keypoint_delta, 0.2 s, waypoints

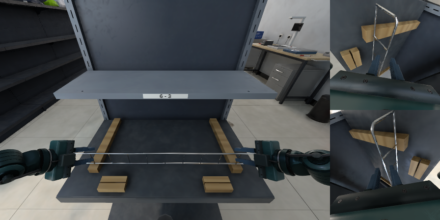R 280 412 305, -44 64 63, -1 70 -71, 27. L -283 412 306, 44 64 63, 0 -70 71, 29. Base. Head 0 34. Camera 527, 0 56 83, 100 0 0

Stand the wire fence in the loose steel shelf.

R487520518498503496498496504 L519521519501506493501492507 B499500500
